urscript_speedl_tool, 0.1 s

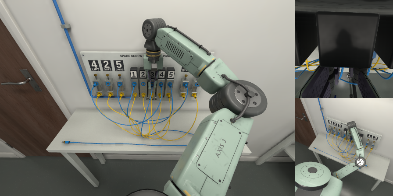R 25 298 498, 0 100 3, 100 0 2, 12. Base. Head 0 38. Camera 556, 0 61 79, 100 0 0

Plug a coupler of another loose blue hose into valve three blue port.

speedl(in_tool([0.000, 0.000, 0.000, 0.00, 0.00, 0.00]), a=5)
rq_move(206)
set_base([-0.005, 0.000, 0.00])
set_head([0.00, 0.00])
